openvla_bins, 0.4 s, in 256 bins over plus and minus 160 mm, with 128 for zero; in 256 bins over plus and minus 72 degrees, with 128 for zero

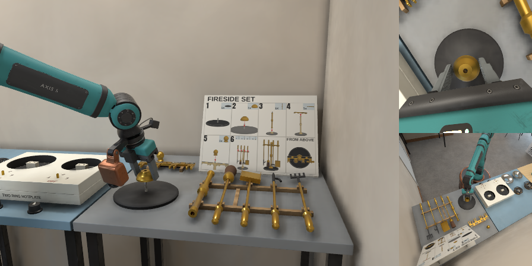R -163 125 1036, 20 82 53, 87 10 -48, 58. Base. Camera 425, -2 -97 -23

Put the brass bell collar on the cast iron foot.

128 135 130 128 128 128 110 128 128 128
